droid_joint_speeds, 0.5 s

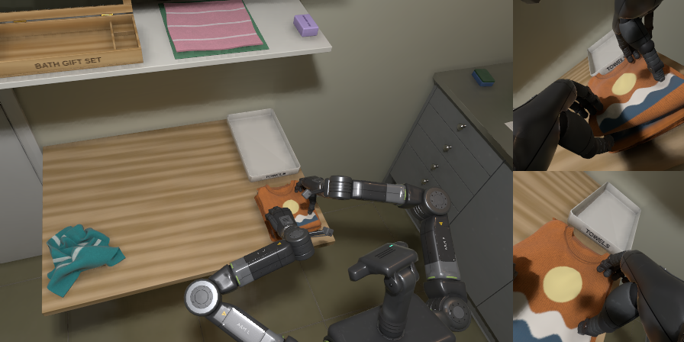R joints 127 24 -90 92 -107 79 -107, 629 -28 77, 0 10 -99, 100 -1 0, 84, tips 15 -3 124, 21 96 126, 4 96 126, -13 97 122, -27 94 107. L joints 116 40 -75 125 52 -90 79, 556 92 82, 29 -7 -96, -96 5 -29, 44, tips 15 -17 125, 21 -76 125, 4 -76 125, -12 -77 122, -27 -79 110. Torso joints 86. Base. Camera -48 537 1244, 56 -30 -77, -36 -93 9

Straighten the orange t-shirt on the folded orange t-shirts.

[-0.02, 0.01, -0.01, 0.01, -0.02, -0.01, 0.01, 0.13, 0.000, 0.002, 0.000, 0.000, 0.000, 0.000, 0.000, 0.000, 0.000, 0.000, 0.000, 0.000, -0.002, 0.000, -0.001, -0.04, 0.01, -0.03, 0.03, -0.06, 0.02, 0.00, 0.54, 0.000, 0.000, 0.000, 0.000, 0.000, 0.000, 0.000, 0.000, 0.000, 0.000, 0.000, 0.000, 0.000, 0.000, 0.000, 0.000, 0.000, 0.000, 0.000]
